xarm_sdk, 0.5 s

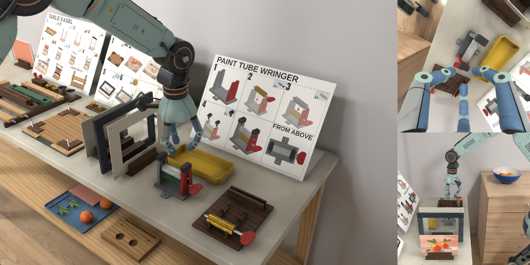R 538 8 170, 6 2 -100, 97 25 6, 36, tips 0 -26 147, 23 13 147, -22 13 147. Base. Camera 63 -639 697, 55 66 -52, 77 -64 0
arm.set_servo_cartesian([537.7, 8.4, 170.2, 176.4, 0.0, 104.3])
arm.set_gripper_position(216)
arm.move_thumb(0.0, -26.1, 146.7)
arm.move_index(22.7, 13.1, 146.5)
arm.move_middle(-22.5, 13.0, 146.6)
base.move(0.0, 0.0, 0.0)

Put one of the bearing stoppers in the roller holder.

arm.set_servo_cartesian([550.0, 0.9, 132.0, 179.7, 0.3, 104.3])
arm.set_gripper_position(217)
arm.move_thumb(0.0, -25.7, 147.0)
arm.move_index(23.0, 13.0, 147.1)
arm.move_middle(-22.6, 13.0, 147.1)
